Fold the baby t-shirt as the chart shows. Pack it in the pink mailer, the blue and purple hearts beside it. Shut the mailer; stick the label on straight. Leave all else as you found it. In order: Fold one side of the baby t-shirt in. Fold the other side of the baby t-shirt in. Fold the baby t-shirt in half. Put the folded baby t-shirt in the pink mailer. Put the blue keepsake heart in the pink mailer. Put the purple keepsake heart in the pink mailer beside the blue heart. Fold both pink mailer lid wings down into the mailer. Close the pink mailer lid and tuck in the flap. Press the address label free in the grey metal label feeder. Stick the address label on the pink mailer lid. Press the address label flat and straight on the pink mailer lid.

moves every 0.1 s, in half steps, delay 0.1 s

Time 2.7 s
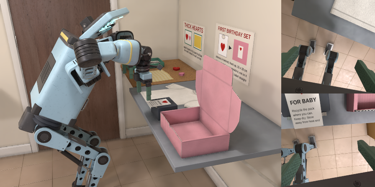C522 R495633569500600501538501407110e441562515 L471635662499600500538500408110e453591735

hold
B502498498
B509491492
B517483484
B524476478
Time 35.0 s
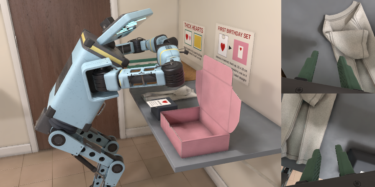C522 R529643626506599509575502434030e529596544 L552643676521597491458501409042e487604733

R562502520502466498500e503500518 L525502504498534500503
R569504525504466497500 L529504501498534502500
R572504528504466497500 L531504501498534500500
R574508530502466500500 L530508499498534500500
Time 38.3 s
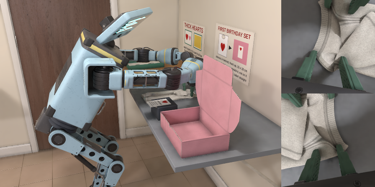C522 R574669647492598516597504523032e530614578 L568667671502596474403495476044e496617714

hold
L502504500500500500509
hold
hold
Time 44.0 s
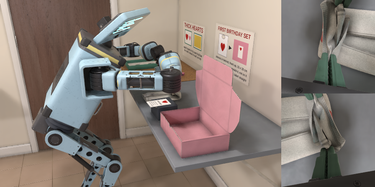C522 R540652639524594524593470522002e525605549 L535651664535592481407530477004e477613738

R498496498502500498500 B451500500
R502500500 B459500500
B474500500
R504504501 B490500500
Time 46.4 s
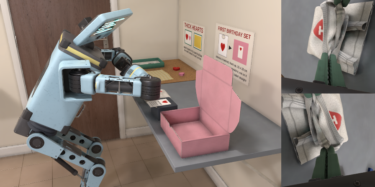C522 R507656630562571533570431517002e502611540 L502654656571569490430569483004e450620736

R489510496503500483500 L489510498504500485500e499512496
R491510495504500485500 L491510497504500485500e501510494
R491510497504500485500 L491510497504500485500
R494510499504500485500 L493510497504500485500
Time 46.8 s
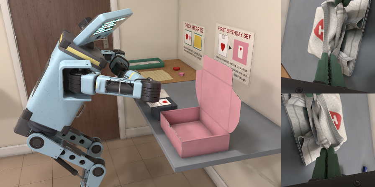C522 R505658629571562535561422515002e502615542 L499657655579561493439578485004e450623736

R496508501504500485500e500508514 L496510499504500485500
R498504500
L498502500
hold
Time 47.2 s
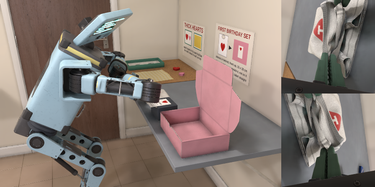C522 R504659629575555536554417513002e502617544 L499658655584554494445583487004e449626735

hold
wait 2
R498500498500500500510 L500498500500500500510
R498498498500500502522 L498498498500500500520
R496498499 L496498499500500502500
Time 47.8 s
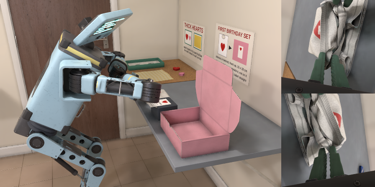C522 R503659629575555536555417513015e502617544 L498658655584555494445583487020e449626735

R494498499498500502504 L494498499499500504500
R487498498498500511500 L489496498497500509500
R481496497497500517500 L481498497496500515504
R475496494495500519500 L475496494495500519500
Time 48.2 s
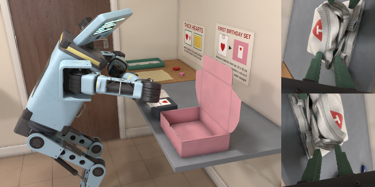C522 R501659629572560536559421514026e502616544 L496657655581559493441579486028e450626735

R472496493495500519504 L471494495495500521500
R474494492495500519500 L473492495495500519500
R481490493495500519500 L479490497495500519504
R491484493494500521500 L490486502496500523500
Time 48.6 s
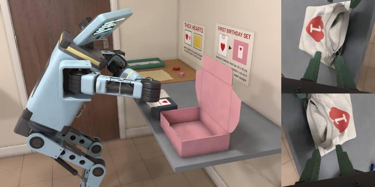C522 R496657627562571533570431517030e502615543 L490656653571570490430569483032e450624735

R499476496494500525503e499468484 L497480507494500525500
R507466495495500527500 L501472508494500525500
R511460494493500528500 L504464510495500527503
R513460494493500528500 L508464511495500527500
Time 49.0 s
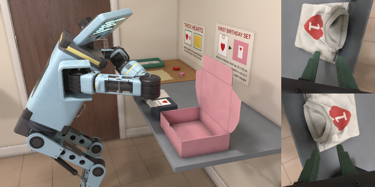C522 R496651626547583529582446520033e502609540 L490651655557581487418554480035e450618737

R517462495495500527504 L512466512494500525503e499466506
R524468498495500527500 L520470513493500528500
R533472503494500525503 L529474513493500528500
R543476505495500527500 L539478516494500525500
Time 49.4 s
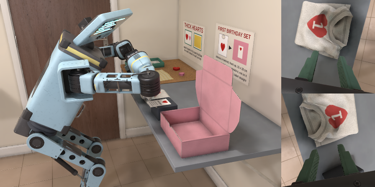C522 R501643625529592525591465522040e502604537 L493643658538591483409534478038e450611738

R546482506494500525500 L545480517494500523500
R529490505496500515500 L532488511496500515500
R509496503 L511498504499500504503
R500498500500500500500
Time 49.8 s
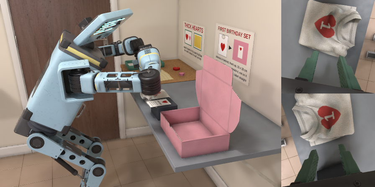C522 R509640626515596522595480523040e502603538 L501640660525595479405520477038e452609736

hold
L500500500
hold
hold
R528508511501500506500 L531506501503498508500
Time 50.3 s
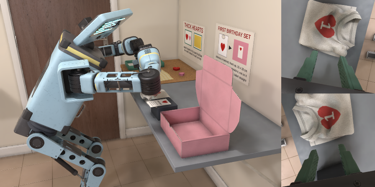C522 R509640626516596522595479523040e502603539 L500640660526594479405521477041e452609736

R555514523502498514503 L560514504504498513503
R561520526505498515500e504510524 L567520503505500515500
R555520525505500515500 L560520504505500515500
R544520523504500513500 L551520501504498513500
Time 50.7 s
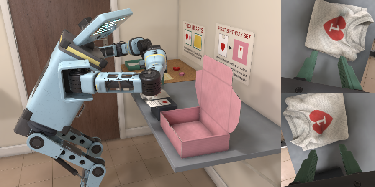C522 R518643630508597524596487524043e503605542 L511642661517597481404513477041e457609730

R538524522504498513500 L545524500504498513500
R536526520504498513500 L540526499504500511500
R532532519504500511500 L538530498504500511500
R528534520504502510500 L534534498504500510500
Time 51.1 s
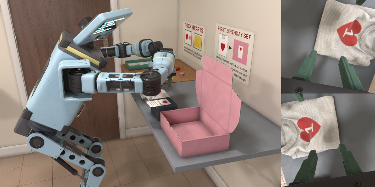C522 R527648635497596526597497524043e503608549 L521647661507598484403503477044e463609721

R523536518502500512500 L530536497502500510500
R516536513502500512500 L522534498502500510500
R510534510502500510500 L514532500502500510500
R505530505 L506530499
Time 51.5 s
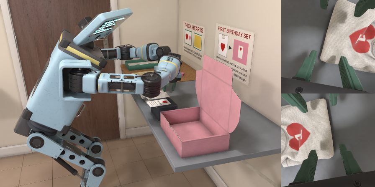C522 R532656639488595528597505524043e504613555 L527655660498599486403495477044e467612712

R500526502 L502530500
R500526498 L500526500
R502526498 L500524500
R502524500 L500524500e500504502
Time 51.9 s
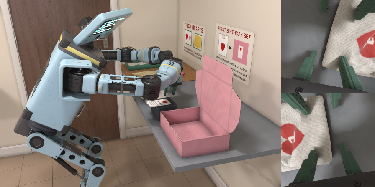C522 R533662639486595528597507524043e503616556 L528661660496599486403493477044e468615710

R500522500e499508496 L500524500
R500522500e500504498 L500520500
R500518500 L498518500
L500512500
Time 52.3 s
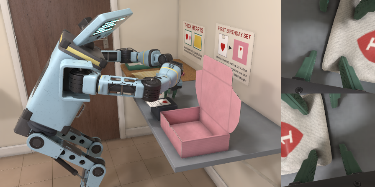C522 R533667639487595528597507524043e503618556 L528666660496599486403493477044e467616711

R500506500
hold
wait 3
L500508500
R500504500500500500496 L500506500502500500495
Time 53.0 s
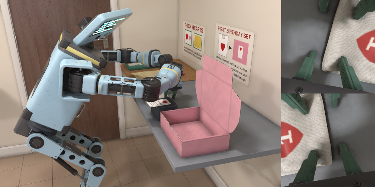C522 R533668639486595528597507524043e503619556 L528667660496599486403493477044e467616711

R498504500 L498506500
R496504501500500500494 L498506500500498500495
R496506499 L496506499
R496506499500500500495 L496506499500500500494
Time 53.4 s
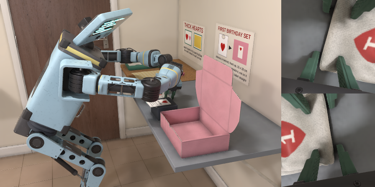C522 R532668639486595528597507524033e503619556 L528667660495599487403492477034e467616711

R496504499 L496506499
R496506499500500500495 L496508501500500498494
R494506499 L494508499
R496506499500500500493 L496508501500500500494
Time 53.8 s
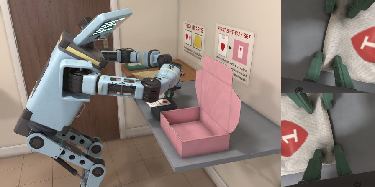C522 R531668639486595529597507524024e503619555 L527667660496599486403493477023e467617712

R496506499 L496508499
R496506499500500500491 L494508499500500500491
R492506499500500500491 L492508499500500500491
R491508497498500500495 L492510499500500502495
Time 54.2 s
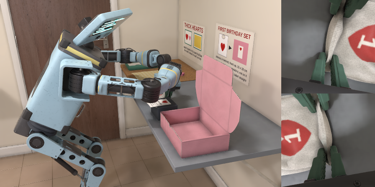C522 R530667639486595529597507524009e503619554 L526666659496599486403493477010e467617713

L494510499500500502495
hold
hold
hold
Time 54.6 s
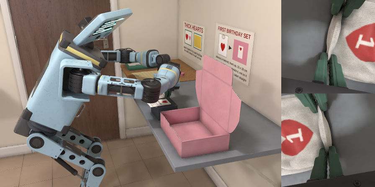C522 R529667638486595529597507524006e503619554 L525666659496599486403493477006e466617713

hold
R498502498 L496502503
R496494499 L496494503
R496486499 L496486501502500500490
R493478497 L494478501
R493474497 L492474499
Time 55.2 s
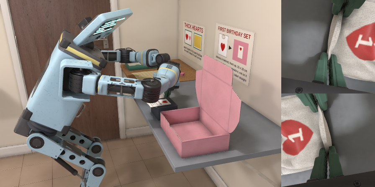C522 R529666638486595529597507524006e503618553 L524665659496599486403493477005e466616714

R491472497 L492472499
R491470497 L490470500
R489468496 L489468498
R485464494501500496500 L485464496
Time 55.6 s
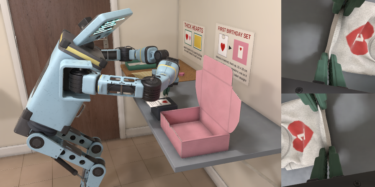C522 R527660638486595528597507524005e503616552 L522659659496599487403493477005e466614715

R481462493501500494500 L481462497501498496500
R476460492501500494500 L475458496501500494500
R470456493501500496500 L468454493501500496500
R468454489501500496500 L466452492501500496500
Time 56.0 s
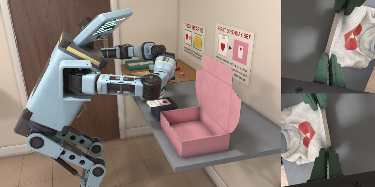C522 R523651636490595529597503524005e503613549 L518650658500599487403497477005e465610718

R466452490501500494500 L464452494501500496500
R464452490501500494500 L464452492501500496500
R462454490499500496500 L462454492501500496500
R462454490499500496500 L460452491501500494500
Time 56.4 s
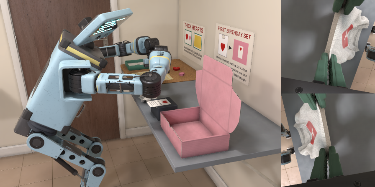C522 R515640634494595531597499524005e503608545 L510639656504599488403501476005e463606721

R460450491501500494500e500468486 L460450491501500494500e494470511
R460450489501500494500 L458452491503500495500e493460509
R460452489501500494500 L458450491503500495500e489444508
R460450489501500496500 L460450491501500496500e487446508
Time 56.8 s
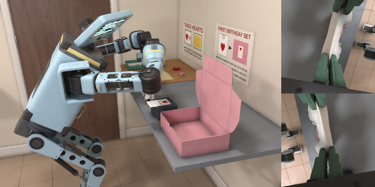C522 R506630632498595531597494523005e503602542 L501629654508599489403506476005e462600723

R460452489501500496500 L462452490499500496500e490460502
R462454490501500496500 L462454492501500496500
R462454490499500496500 L462454492e489456498
R462450490499500496500 L462450490502500498500e482442501
